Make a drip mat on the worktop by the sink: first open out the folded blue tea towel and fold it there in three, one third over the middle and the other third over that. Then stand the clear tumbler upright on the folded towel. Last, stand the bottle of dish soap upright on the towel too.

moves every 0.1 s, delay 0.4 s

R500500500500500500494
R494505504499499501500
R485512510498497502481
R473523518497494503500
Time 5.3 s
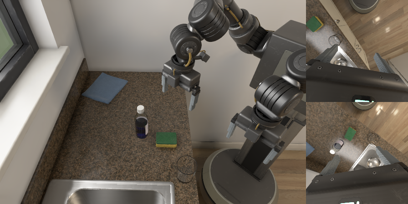C545 R521628379500600500570500428110e543553439 L571637338500600500570500428110e639549345

R463531525496492504488
R457536529495491504500
R456536529494491505488e472530537
R457537528494491505500e471537539
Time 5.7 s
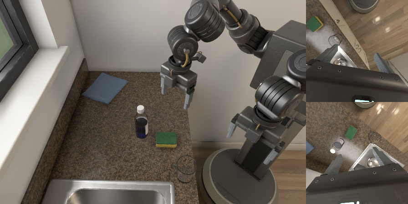C545 R518631381498600498572500430091e541555441 L571637337500600500570500428110e639549345

R458536528494491505493e474540538
R461533525494492504500e480536533
R469526521495494503500e485532527
R481516513497496502500e490523517
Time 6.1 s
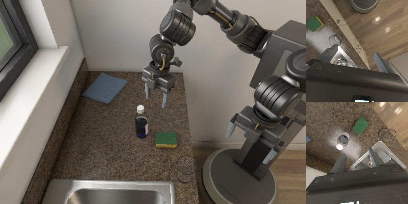C545 R499647393493599490581500441067e528568458 L571637338500600500570500428110e639549345

R492507506
hold
R501499498500500501500
R501499499
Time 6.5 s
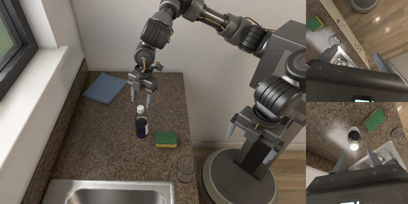C545 R486658402490598482586499448060e521581468 L571637338500600500570500428110e639549345

hold
R500501501
R500506500
R501514498
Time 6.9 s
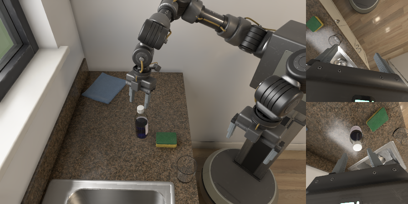C545 R486658402489598482586500449060e521581469 L571637338500600500570500428110e639549345

R502522497
R501526498
R500524499e493519500
R500518499
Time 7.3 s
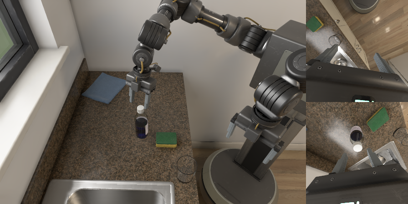C545 R486659402489598482586500449060e521582469 L571637338500600500570500428110e639549345

R501509500
hold
R501499499
R500499499500500500494
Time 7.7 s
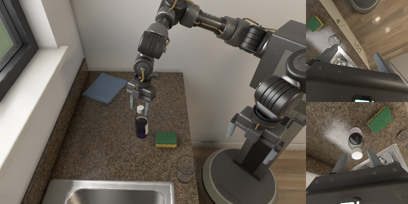C545 R486670401489598482586500449060e518589469 L571637338500600500570500428110e639549345

hold
R500500500
R500500500500500500494
hold
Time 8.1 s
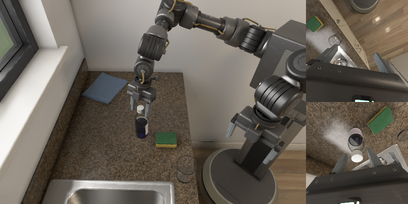C545 R486670401489598482586500449060e518589469 L571637338500600500570500428110e639549345

R501499500500500500494
R501500500
R500500500500500500494
hold
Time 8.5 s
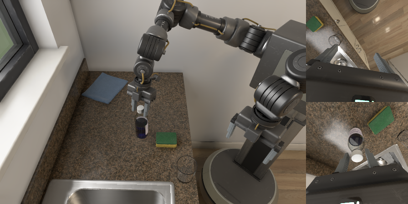C545 R486670401489598482586500449048e518589468 L571638338500600500570500428110e639549345

R500500500500500500494
hold
R501500500500500500494
hold
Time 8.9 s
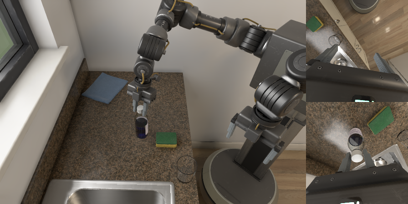C545 R486670401489598482586500449036e518590468 L571637338500600500570500428110e639549345

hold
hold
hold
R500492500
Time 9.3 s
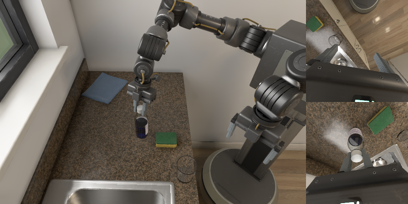C545 R486670401489598482586500449029e518590469 L571637338500600500570500428110e639549345

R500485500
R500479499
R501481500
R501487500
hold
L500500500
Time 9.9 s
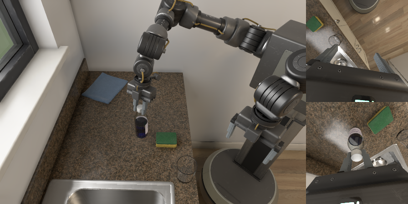C545 R486668401489598482586500449030e518588469 L571638338500600500570500428110e639549345

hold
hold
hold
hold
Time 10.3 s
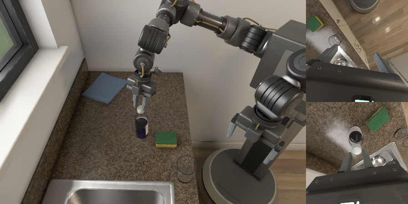C545 R486663401489598482586500449030e519586469 L571637338500600500570500428110e639549345

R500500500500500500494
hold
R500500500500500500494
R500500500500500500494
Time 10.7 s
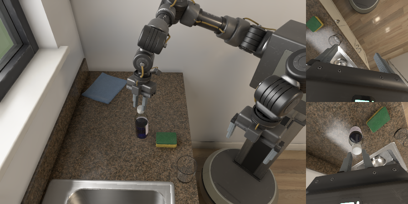C545 R486663401489598482586500449025e519586469 L571637338500600500570500428110e639549345

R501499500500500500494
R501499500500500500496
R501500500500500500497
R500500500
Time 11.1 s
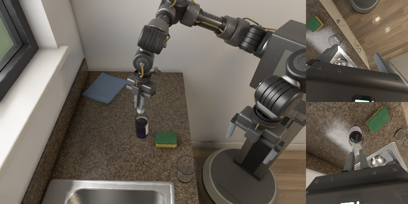C545 R486663401490598482586500449013e519586469 L571637338500600500570500428110e639549345

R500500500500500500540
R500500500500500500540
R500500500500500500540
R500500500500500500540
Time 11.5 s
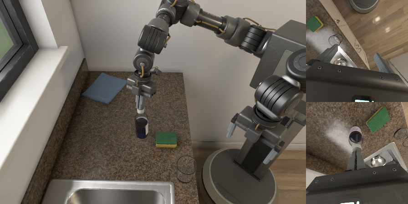C545 R486663401490598482586500449003e519586469 L571637338500600500570500428110e639549345

hold
hold
hold
hold
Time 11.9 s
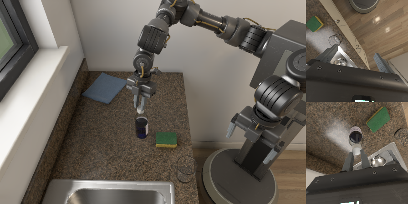C545 R486663401490598482586500449029e519586469 L571637338500600500570500428110e639549345

R501503500
R501510500
R501516500
R500519500
R500516500
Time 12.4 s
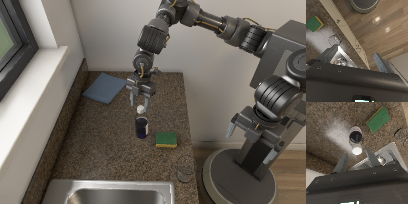C545 R486663401490598482586500449054e519586469 L571637338500600500570500428110e639549345

hold
hold
hold
R501500500500500500492
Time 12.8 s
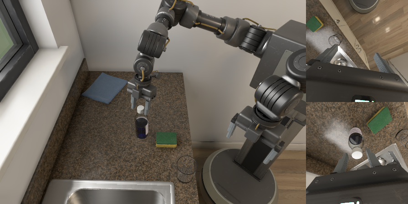C545 R486668401490598482586500449054e518589469 L571637338500600500570500428110e639549345

hold
hold
R500500500500500500492
hold
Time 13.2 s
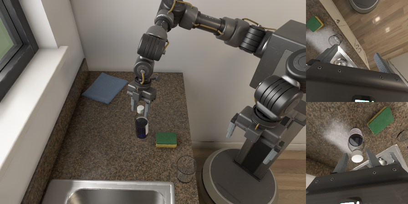C545 R486670401490598482586500449054e517590469 L571637338500600500570500428110e639549345

R500499500500500500492
hold
R500500500500500500492
hold
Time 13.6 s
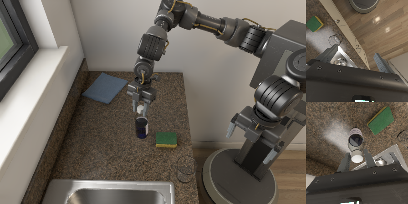C545 R486671401490598482586500449038e517590469 L571637338500600500570500428110e639549345

R500500500500500500492
hold
hold
R500493500
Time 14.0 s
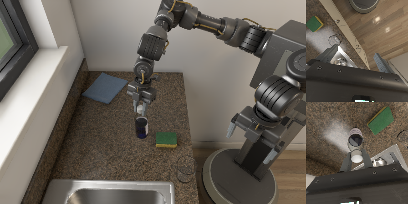C545 R486670401490598482586500449030e517590469 L571637338500600500570500428110e639549345

R500485500
R500479500e505486500
R501479500
R502486500
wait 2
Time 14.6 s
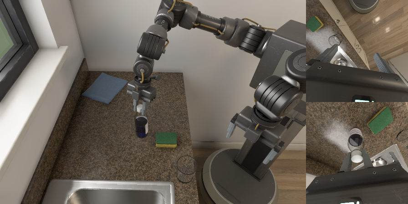C545 R486668401490598482586500449030e518589469 L571638338500600500570500428110e639549345

hold
R500498488500496500500
R501497474500492501500
R502497457500488501500
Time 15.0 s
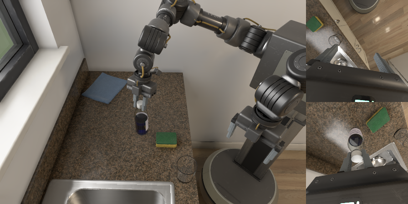C545 R486663401490598482586500449030e519586469 L571637338500600500570500428110e639549345

R504498448500485500500
R508497443500483500500
R514498446500483501500
R522498450500483501500e511496456
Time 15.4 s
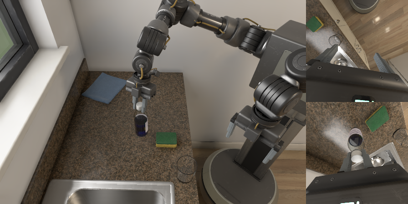C545 R486663395491598481589500455030e519585461 L571637338500600500570500428110e639549345

R528498453500483500500e512497459
R531499457500485500500e513496463
R530503461500486500500
R521513474500491500500
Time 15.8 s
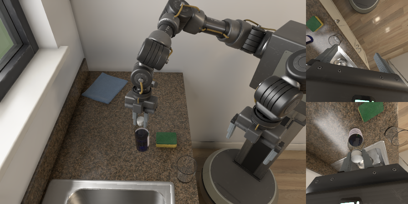C545 R489663376494598480596500473030e521585445 L571638337500600500570500428110e639549345

R511520486499495500500
R503519497
R500513502500500500500
hold
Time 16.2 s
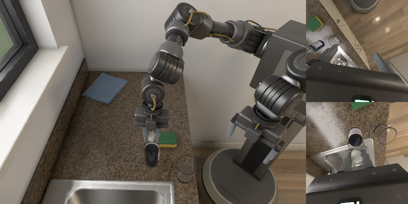C545 R502663357499598480600500497030e527585428 L571637338500600500570500428110e639549345

hold
hold
hold
hold
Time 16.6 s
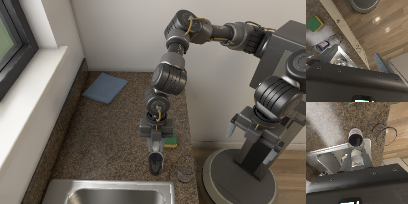C545 R503670355500598479600500499030e526588427 L571638338500600500570500428110e639549345

R500500500500500500530
hold
hold
hold
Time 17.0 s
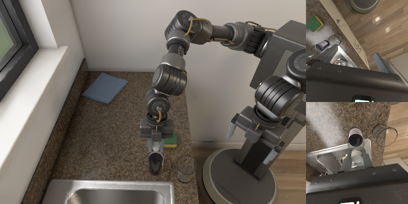C545 R503670355500598479600500498030e526589427 L571637338500600500570500428110e639549345

hold
hold
R500495501
R500485501
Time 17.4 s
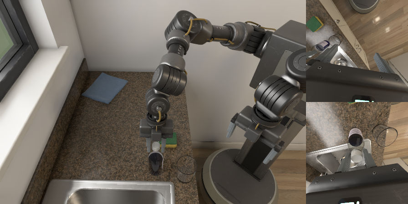C545 R503670355499598479600500498054e526589427 L571637338500600500570500428110e639549345

R498474503500499500500
R496468509501497500500
R488471523503492500507
R478482540506486500500
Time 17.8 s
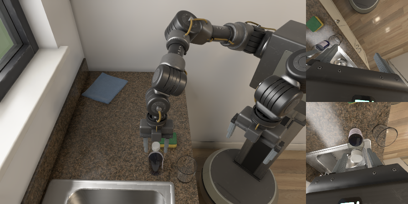C545 R503670355500598479600500498060e526589427 L571637338500600500570500428110e639549345

R470492553508481501513
R467497560509479501500
R466499560508479502506
R467502560508478503500
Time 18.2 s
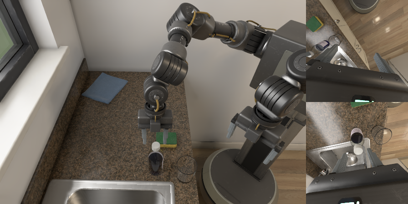C545 R501659359500598481600500503060e527582429 L571637338500600500570500428110e639549345

R467505560508478504503
R468509558508478504500e492507518
R467515558508478504503e489514520
R467521557507478505500e487517525
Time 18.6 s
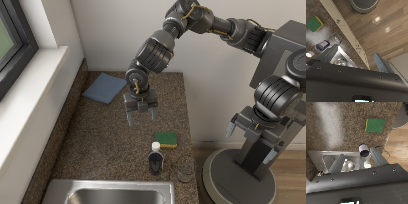C545 R487657384502600493594500534079e526578438 L571637338500600500570500428110e639549345

R467525557507477506500e487518530
R468526555506477506500e488521534
R468527555505477506505e488524537
R469527554505478506500e490526539
